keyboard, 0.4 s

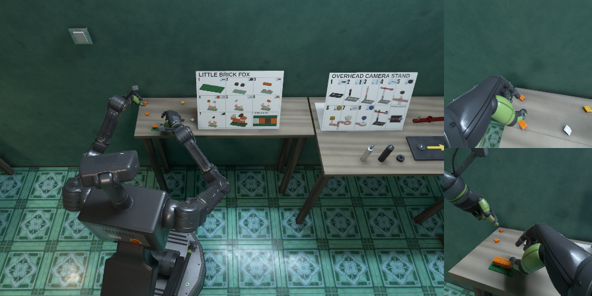R -302 1278 1000, -61 72 33, 6 -38 92, 16, tips 15 25 124, 15 68 125, 6 44 74, -9 40 66, -21 39 60. L -417 1257 1109, 49 83 27, 49 -1 -87, 15, tips 15 -26 124, 15 -68 125, 7 -43 74, -10 -40 66, -21 -39 60. Base. Camera 2108, 0 84 55, 100 0 0

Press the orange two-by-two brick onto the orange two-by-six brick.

R> f2 i3 j2 L> a6 f29 w30 k2 q15 j2
